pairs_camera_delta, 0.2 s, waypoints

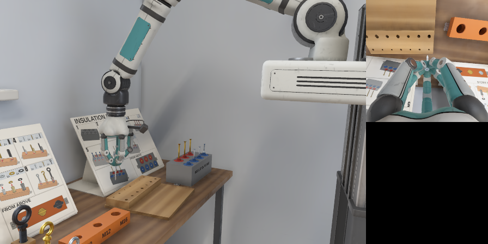R -215 127 980, -4 99 15, -96 1 -28, 0, tips 0 -8 145, 8 -3 143, 5 6 144, -4 6 144, -7 -2 144. Base. Camera 432, 3 -99 -15

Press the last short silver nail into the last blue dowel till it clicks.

position x=+31 y=-21 z=+21 rotation rx=-0.1 ry=+0.1 rz=-0.3 thumb thumb_x=+0 thumb_y=+11 thumb_z=-7 index index_x=-13 index_y=+5 index_z=-10 middle middle_x=-10 middle_y=-13 middle_z=-11 ring ring_x=+11 ring_y=-15 ring_z=-13 little little_x=+16 little_y=+4 little_z=-11 | base forward=+0 left=+0 turn_left=+0.0
